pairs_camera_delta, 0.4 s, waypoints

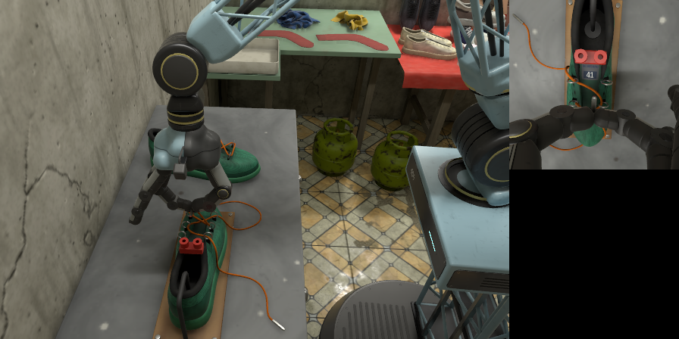R -118 74 768, -2 86 51, -100 -4 2, 0, tips 0 -12 158, 30 100 174, 0 9 160, -30 103 173. Camera 701, 1 -76 -65

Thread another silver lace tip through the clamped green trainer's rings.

position x=-17 y=+16 z=+13 rotation rx=-1.3 ry=+7.9 rz=-13.5 thumb thumb_x=+0 thumb_y=+9 thumb_z=-5 index index_x=+0 index_y=-4 index_z=+1 middle middle_x=+0 middle_y=-16 middle_z=-9 ring ring_x=+0 ring_y=-4 ring_z=+2
